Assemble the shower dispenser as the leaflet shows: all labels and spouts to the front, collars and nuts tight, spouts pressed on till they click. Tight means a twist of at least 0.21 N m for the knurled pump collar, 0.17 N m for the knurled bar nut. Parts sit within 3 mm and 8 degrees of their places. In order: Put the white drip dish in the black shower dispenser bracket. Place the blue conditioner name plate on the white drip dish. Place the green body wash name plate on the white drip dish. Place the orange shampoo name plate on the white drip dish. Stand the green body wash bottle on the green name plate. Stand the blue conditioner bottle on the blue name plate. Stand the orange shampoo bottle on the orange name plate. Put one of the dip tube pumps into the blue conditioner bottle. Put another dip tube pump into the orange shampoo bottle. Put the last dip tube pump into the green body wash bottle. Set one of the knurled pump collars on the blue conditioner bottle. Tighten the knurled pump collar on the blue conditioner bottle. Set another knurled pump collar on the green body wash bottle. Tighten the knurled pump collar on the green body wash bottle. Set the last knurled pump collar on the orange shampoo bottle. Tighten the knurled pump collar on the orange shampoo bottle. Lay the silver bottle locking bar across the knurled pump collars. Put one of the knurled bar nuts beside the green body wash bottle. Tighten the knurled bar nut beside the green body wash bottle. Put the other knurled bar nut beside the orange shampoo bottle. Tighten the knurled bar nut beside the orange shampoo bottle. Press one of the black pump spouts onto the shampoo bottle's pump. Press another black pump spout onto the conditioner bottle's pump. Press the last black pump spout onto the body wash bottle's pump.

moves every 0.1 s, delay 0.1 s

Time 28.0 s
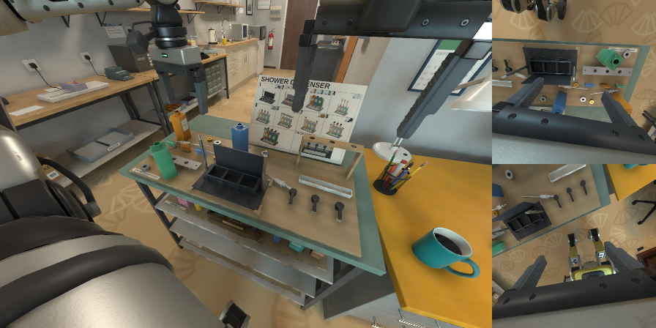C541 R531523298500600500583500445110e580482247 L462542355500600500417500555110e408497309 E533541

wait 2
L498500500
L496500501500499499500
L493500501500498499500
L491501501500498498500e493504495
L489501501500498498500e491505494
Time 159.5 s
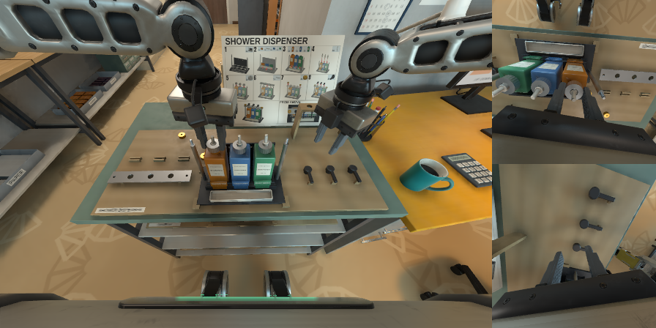C552 R554580329500600500550500413041e606503284 L482568318500600500406499535031e412509300 E500552

L500502500499560500500
L500502499500560500500
L500502499500560500500e498507501
L500502500499560500500
L501502500499560500500
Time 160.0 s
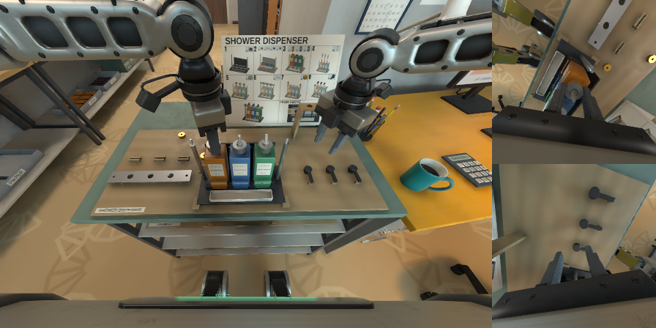C552 R554580329500600500550500413041e606503283 L482568318500600500489500599031e412512300 E500552

L501502499499561500500e499505501
L500502499500561500500
L500502499500560500500
L500502499499560500500
L500502500499560500500e500506501
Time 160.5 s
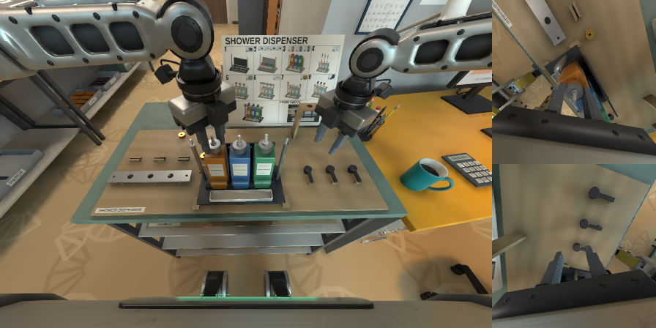C552 R554580329500600500550500413041e606503283 L482568317500600501577500564031e412515301 E500552

L500502500499560500500
L500502499499560500500
L500502499500560500500e499503500
L500502499500561500500
L500502500499561500500
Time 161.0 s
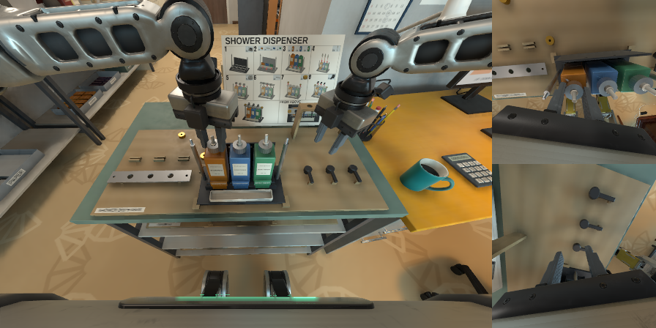C552 R554580329500600500550500413041e606503283 L482568317500600501587501450031e412518301 E500552

L500502500499556500500
L500502500500535500500
L500502499500514500500
hold
hold
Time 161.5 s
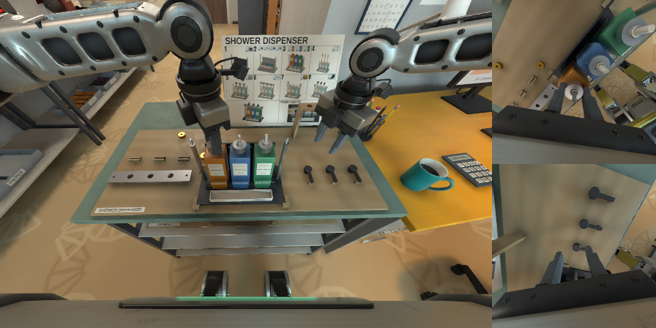C552 R554580329500600500550500413041e606503283 L482568317500600500548501413031e412520301 E500552

L500500500
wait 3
L500501500500475500510
L500501500500451500500
L500501500500441500500e499495499
L500500500500440500500
